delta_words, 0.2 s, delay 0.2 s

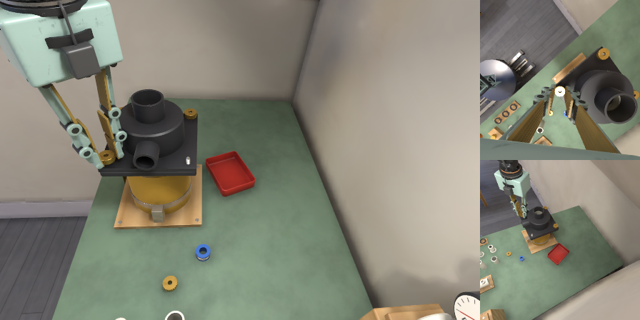R -213 351 362, 2 100 2, 69 -3 73, 26. Camera 581, 7 70 71, 100 -9 0

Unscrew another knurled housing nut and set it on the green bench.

R left 1 up 2 tipnear 1 ccw 39 tipright 1 close 26
